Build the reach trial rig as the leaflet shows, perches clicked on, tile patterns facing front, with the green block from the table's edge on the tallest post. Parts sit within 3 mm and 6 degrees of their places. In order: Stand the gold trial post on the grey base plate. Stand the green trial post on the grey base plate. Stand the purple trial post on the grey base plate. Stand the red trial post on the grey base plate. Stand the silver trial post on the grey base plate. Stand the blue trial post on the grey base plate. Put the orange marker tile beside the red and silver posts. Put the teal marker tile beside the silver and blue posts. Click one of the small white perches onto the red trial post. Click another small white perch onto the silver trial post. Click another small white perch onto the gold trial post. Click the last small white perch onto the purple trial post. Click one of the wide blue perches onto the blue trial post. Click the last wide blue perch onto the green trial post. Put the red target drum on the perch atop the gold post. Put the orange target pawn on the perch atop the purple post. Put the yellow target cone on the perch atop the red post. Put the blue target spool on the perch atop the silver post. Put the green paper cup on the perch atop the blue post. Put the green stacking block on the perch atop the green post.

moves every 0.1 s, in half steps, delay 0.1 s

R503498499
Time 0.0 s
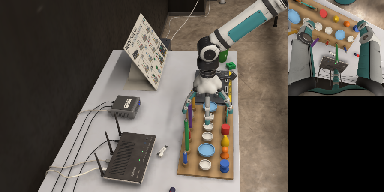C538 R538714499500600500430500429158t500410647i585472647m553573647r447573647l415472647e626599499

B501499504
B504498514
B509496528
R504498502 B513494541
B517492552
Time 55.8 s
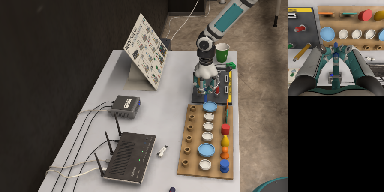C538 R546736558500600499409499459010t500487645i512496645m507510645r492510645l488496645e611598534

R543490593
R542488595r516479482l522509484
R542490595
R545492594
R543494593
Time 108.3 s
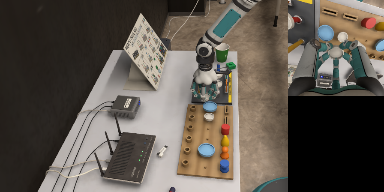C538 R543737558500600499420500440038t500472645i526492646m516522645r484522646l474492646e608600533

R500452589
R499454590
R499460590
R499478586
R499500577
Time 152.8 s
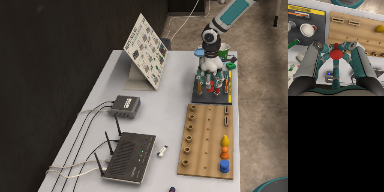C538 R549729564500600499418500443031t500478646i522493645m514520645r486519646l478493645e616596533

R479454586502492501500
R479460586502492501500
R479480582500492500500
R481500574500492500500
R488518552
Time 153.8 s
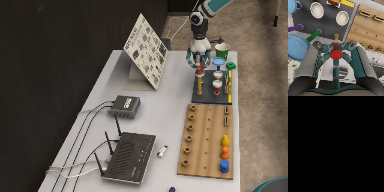C538 R542725591500600500423500437031t500478646i522493645m514520645r486519646l478493645e611603545

hold
R502502496503500499500
R502506496504500497500
R502510496
R503514499t500507497i493503497m495494497r505492496l507503497
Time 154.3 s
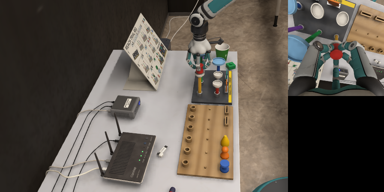C538 R542727590501600502423502437031t500478646i522493645m514520645r486519646l478493645e610603544

R503510499t500502499i498501499m498498499r502497499l502501499
R503504499t500499500i501500500m501500500r500501500l499500500
R503500499
Rt500499500m500501500r500501500l499500500
Ri501500500m500501500r499501500
Rt500497500i503499500m502503500r498502500l497499500
Rt500494500i506498500m504505500r496504500l494498500
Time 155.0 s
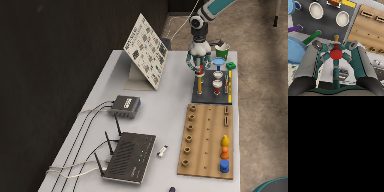C538 R542729590501600502423502437036t500475646i525492645m515522645r485522646l476492646e609604545

Rt500494500i505498501m504505501r497504500
Rm502503501l496499501
R503498499t500498500m501501501
Rm500499500
Rm500499500
R501498498
hold
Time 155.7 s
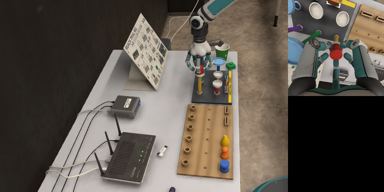C538 R542729590501600502423502437047t500469646i529490646m519526646r482526646l470490647e609604545

R503490499
R503474499
R504462488500502500500t500503500i497501500m498498500r501498500l503501500
R506458467500504500500t500503499i496501499m497497499r502497499l504501499
R510468439500506500500t500512495i483505493m490486493r510486493l517505493
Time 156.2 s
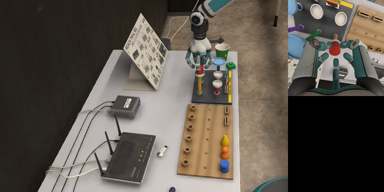C538 R543722587501600502422502438043t500471646i527491646m517524646r482524646l472491646e613600541

R512484414500510500500t500501500i499500500m499499500r501499500l501500500
R514502398498512499500t500504499i495502498m497495498r503496498l506502498
R515516397497510501500t500510496i487505493m492489494r508489494l513504493
R513526400499508502500t500497501i505499502m503504502r498503502l495499502
R515530401499508502500t500494503i509497504m505507504
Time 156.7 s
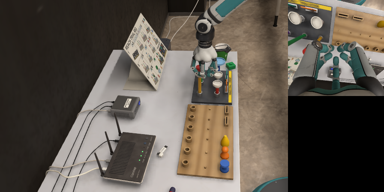C538 R546724560500600502416501445019t500481643i514495641m509513641r490513641l485495641e617594530

R515530401497508501500t500491504
R515528401498508499500l495498502
R513526400498508499500
R514526398497508501500
R515528401499506502500r499501501
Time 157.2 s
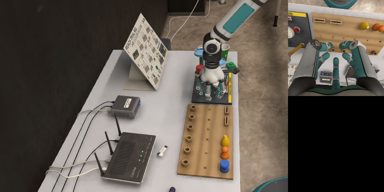C538 R549732532501600501412501452039t500472647i526491646m516522646r484522646l474491646e616593521

R515528401499506502500
R515532401497506501500
R514534403497506501500
R513538405497506501500
R514540407497506501500
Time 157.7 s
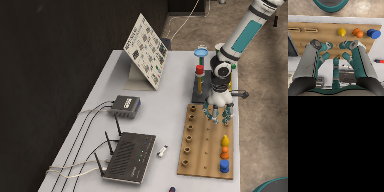C538 R552741505500600501410500457040t500472647i526491646m516522646r483523647l474491646e611596510

R513542412
R511540420
R508536439
R507528465
R506518485
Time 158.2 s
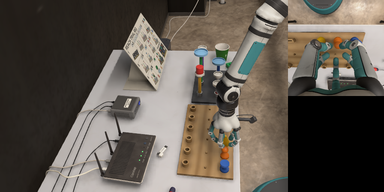C538 R554752486500600501409500459040t500472647i526491646m516522646r483523647l474491646e604602500

R503506495
R502500501
hold
hold
hold
hold
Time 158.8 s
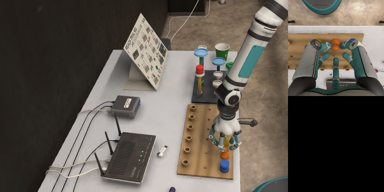C538 R554753485500600500409500458040t500472647i526491646m516522646r483523647l474491646e604602499

hold
R503498504
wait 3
R502514501
R504530502
R504534502500502500500
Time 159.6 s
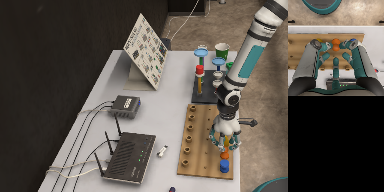C538 R554756486500600500409500459040t500472647i526491646m516522646r483523647l474491646e601604499

R504530502t500502500i499500500m499499500r501498500l501500500
R502518501t500505500i496501500m497496500r503496500l504501500
R504506502r503496500
Rt500505500i496502500m497496500r504495500l504502500
Rt500505500i496502500m497496500r504495500l504502500
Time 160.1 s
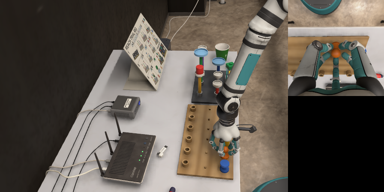C538 R554761486500600500409500459032t500476647i523492646m514519647r486519647l477492646e598607498

R502498501i496502500l504502500
Rt500503499i496501499m497497499r503496498l504501499
R502496501t500510495i487504493m491488493r509488492l513504493
R503478504t500516491i479506487m486481486r514481485l521506487
R503456511t500514492i482506489m488484488r512483488l518506489
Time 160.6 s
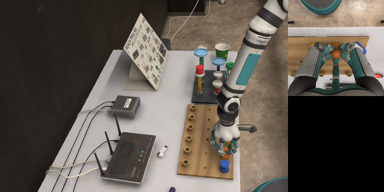C538 R554761486500600500409500459022t500481646i519494645m511515646r489515646l482494645e599606498

R502436530t500512493i484505490m490486489r511485489l515505491
R501424553l516505491
R501426573t500513493i483506490m489485489r512484489l517505490
R500434584t500515491i481507488m488484488r513483487l519506488
R501444591i480507488m487483487r513482486
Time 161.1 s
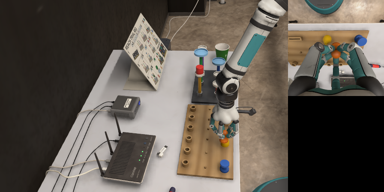C538 R554741501500600499409499459020t500482645i518494645m511515645r490514645l483495645e613595508

R502450597l520506488
R505454600t500516491i479507487m487482486r513481486l520506487
R504458602t500516490i479507486m486481485r514480485l521506486
R504462602
R503464604
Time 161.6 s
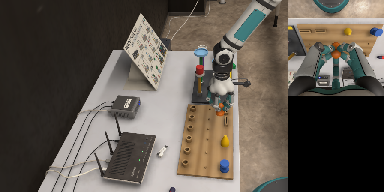C538 R555729528500600499409499459020t500482645i518494645m511515645r490514645l483495644e622591519

R505466605
R505466605t500518489i477508485m485479484r515479483l523507485
R505466605i476508484m485479483r515478482l523507484
R503466604
R503466604
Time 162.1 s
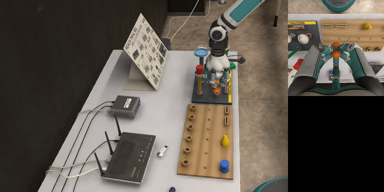C538 R556720556500600499409499459020t500482645i518494645m511514645r490514645l483495644e626590527

R503466604
R504464602
R502464601
R502464601
R501466603
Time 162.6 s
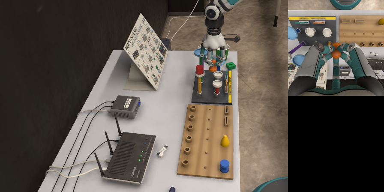C538 R556712581500600499409500459020t500482645i518494645m511514645r490514645l483495644e626592536

R501468603
R499470604
R499476604
R498484606
R493498605
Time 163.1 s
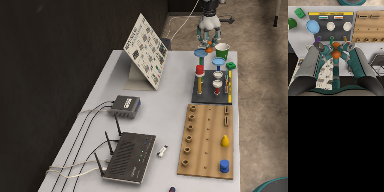C538 R555704610500600499409500459020t500482645i518494645m511514645r490514645l483495644e621599549

R491512602
R491530593
R490544578t500519488m484479483r515478483l523506485
R491546550
R498540521
